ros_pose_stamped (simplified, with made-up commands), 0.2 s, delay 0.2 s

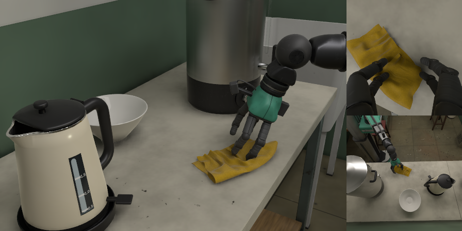R 385 -642 24, 16 -35 -92, -88 -47 3, 70, tips 18 -44 146, 18 43 146, -18 43 147, -18 -44 147. Camera 1111 -345 479, -74 -51 -44, -55 83 -3
pose: {position: {x: 0.3851, y: -0.6424, z: 0.0237}, orientation: {x: 0.841, y: -0.504, z: 0.162, w: 0.113}}
gripper: {position: 0.0703}
thumb: {thumb_x: 0.0184, thumb_y: -0.0435, thumb_z: 0.1465}
index: {index_x: 0.0184, index_y: 0.0427, index_z: 0.1465}
middle: {middle_x: -0.0184, middle_y: 0.0431, middle_z: 0.1468}
ring: {ring_x: -0.0184, ring_y: -0.0440, ring_z: 0.1466}

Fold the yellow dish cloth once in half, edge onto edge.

pose: {position: {x: 0.3796, y: -0.6460, z: 0.0228}, orientation: {x: 0.841, y: -0.504, z: 0.163, w: 0.109}}
gripper: {position: 0.0853}
thumb: {thumb_x: 0.0183, thumb_y: -0.0509, thumb_z: 0.1464}
index: {index_x: 0.0184, index_y: 0.0505, index_z: 0.1464}
middle: {middle_x: -0.0184, middle_y: 0.0506, middle_z: 0.1468}
ring: {ring_x: -0.0184, ring_y: -0.0563, ring_z: 0.1468}
